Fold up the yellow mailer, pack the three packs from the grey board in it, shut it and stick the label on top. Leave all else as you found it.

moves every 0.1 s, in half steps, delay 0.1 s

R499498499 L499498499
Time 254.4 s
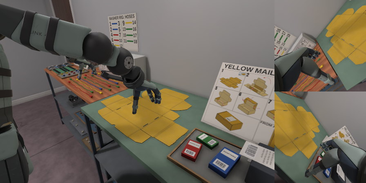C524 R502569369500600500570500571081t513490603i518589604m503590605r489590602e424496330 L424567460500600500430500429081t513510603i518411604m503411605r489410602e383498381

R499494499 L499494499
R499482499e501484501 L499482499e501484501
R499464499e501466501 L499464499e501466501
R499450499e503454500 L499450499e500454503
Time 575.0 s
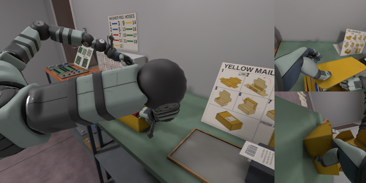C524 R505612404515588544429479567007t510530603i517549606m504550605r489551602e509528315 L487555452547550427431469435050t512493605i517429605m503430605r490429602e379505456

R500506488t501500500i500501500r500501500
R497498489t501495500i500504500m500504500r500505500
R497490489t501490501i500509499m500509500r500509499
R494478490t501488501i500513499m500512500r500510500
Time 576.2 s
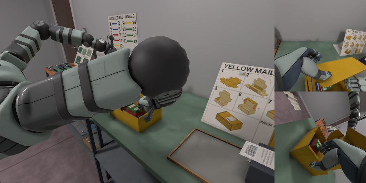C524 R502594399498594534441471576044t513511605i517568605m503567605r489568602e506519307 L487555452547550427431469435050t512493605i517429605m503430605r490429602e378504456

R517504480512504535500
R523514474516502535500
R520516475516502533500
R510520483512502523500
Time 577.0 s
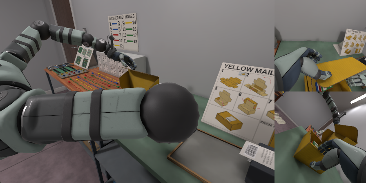C524 R507599395471585545456447572044t513511605i517568605m503567605r489568602e509534302 L487555452547550427431469435050t512493605i517429605m503430605r490429602e378504456

hold
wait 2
R496498500
R495496497
R495496497
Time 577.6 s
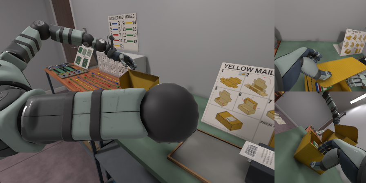C524 R506599395471585545456447572044t513511605i517568605m503567605r489568602e509534302 L487555452547550427431469435050t512493605i517429605m503430605r490429602e378504456

R497498498
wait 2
R498500499
R498506499
R497510498
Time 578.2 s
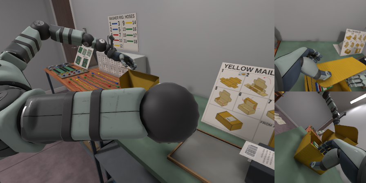C524 R506599394471585545456447572044t513511605i517568605m503567605r489568602e509534301 L487555452547550427431469435050t512493605i517429605m503430605r490429602e379504456

R497514498
R498520499
R498522499m500498501
R496526500
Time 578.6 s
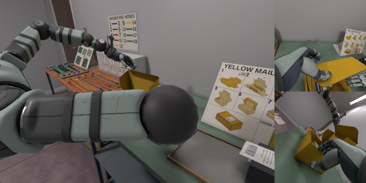C524 R506600394471584546456445571046t513511605i517569605m503570604r489568602e509536302 L487555452547550427431469435050t512493605i517429605m503430605r490429602e379504456

R496528500m500496502
R496528500494500499500i500497500m500495502
Rm500494502
Ri501495500m500492502
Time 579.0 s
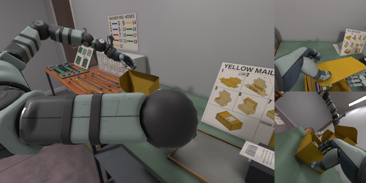C524 R506600394471583548456444570048t513511605i517571605m503572604r489568602e509537302 L487555451546550427431469435050t512493605i517429605m503430605r490429602e379505456

Ri501494501
Rm500491503
R495528501i500493500m500490502 L497508501
R493532503m500490502 L496530495506500494500
Rm500489501 L492552490513502487500
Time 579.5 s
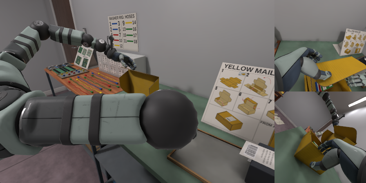C524 R506600394471582549455443569047t513511605i518569606m504571605r489568602e509537302 L486556451547550427431469434051t513493605i517429605m503430605r490429602e379505456

Ri500493499 L488556488518502481500
Rm500489501 L484548488523500477500
Rm500489501 L480538483525500473500t498498499
L476532478525500473500
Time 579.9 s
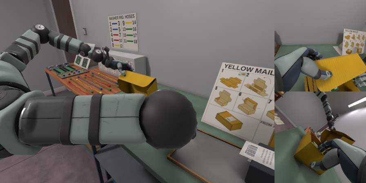C524 R506600394471582549455443569046t513511605i518568605m504570605r489568602e509537302 L484566448554553434427490432051t515493605i517429605m503430605r490429602e377509459

Ri499494500m499489502 L472528476525500473500t496498499
Rm499488501 L470526475525500473500
L472526476525500473500t495499500
L473530479525500473500t495499500
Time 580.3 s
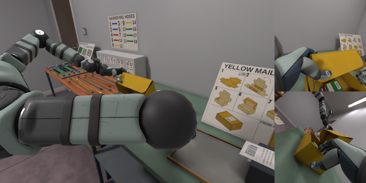C524 R506600394471582549455443569045t513511605i517567606m503569605r489568602e509537302 L478571442565552445428519433050t515492604i517429605m503429605r490428602e370517463

Ri500494499m500488501 L475534480525500473500t495499500
L476536481525500473500t495500500r499502500
Rm500487500 L477538484525500473500
Ri500495499 L480540486525500473500t495500500
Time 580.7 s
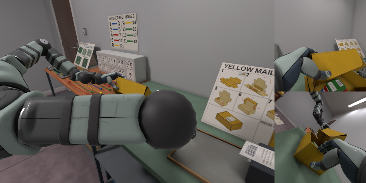C524 R506600394471582549455443569045t513511605i517567605m503569605r489568602e509537302 L474576438574548453433541438050t513492604i517429605m503429605r490428602e369526465

L484542488525500473500r500502499
Ri500496500 L486538492522498476500
L492526498514498485500
Lt496498500r500502500
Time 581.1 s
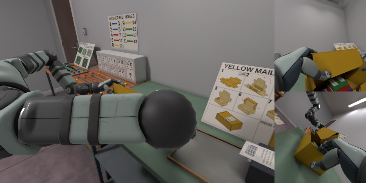C524 R506600395471582549455443569044t513511605i517566605m503569605r489568602e509537302 L471583436582542461443562447051t512493604i517429605m503429605r489428602e373542466

hold
Ri500497500m500487500
Rt500502500i500498500m500492500r500497500 L501506503501500498500t496500500i500498500m500499500r500501500
Rt500505500i500499500m500493500r500495500 L495518497508500491500
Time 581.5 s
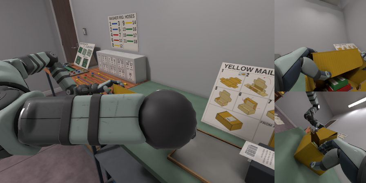C524 R506600394471582549455443569045t513511605i517567605m503569605r489568602e509537302 L471583436582541461443563447051t512493604i517429605m503429605r489428602e373543466

Ri501500500m500494500r500495500 L489528491513500487500t496501500r500500501
Rt500505500i500499500m500495500r500496500 L484532488513500489500t497500500
Ri500499500m500495500 L484526488507498497500t498500500
Ri500500501 L487514487498496511500
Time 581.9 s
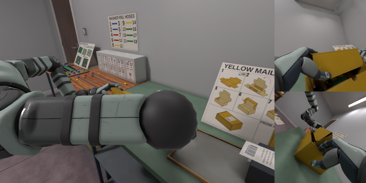C524 R506600394470582549455443569042t513516605i518569605m504571605r489562602e509537302 L468588433585538464448571452055t511495605i517428605m503427605r489425602e375549466

Rt500502499i500498500m500499500r500503500 L489504487491494523500t501498500i500502500r500501500
Rt500506499i500494500m500497501 L490500489489492526500t503490500i500506500m500503500r500501500
R492524502 L492500490488492528500t503481498i500511499m500506499
R493506500 L495500492488492532500t501501500i500498500m500501500r500504500
